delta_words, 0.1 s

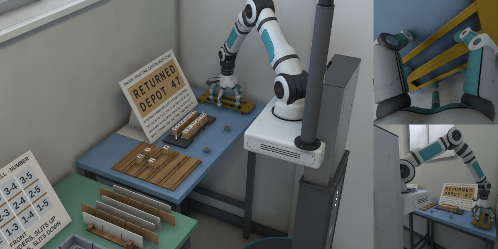R 185 1201 2227, 0 100 1, 52 -1 86, 123, tips 0 -71 147, 65 -22 146, 40 56 147, -40 55 147, -64 -22 146. Base. Camera 1220, 0 51 86, 100 1 0

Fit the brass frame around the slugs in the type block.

R away 1 tipaway 0 close 8t500504500i495502500m497496500r503496500l506503501 B500500500
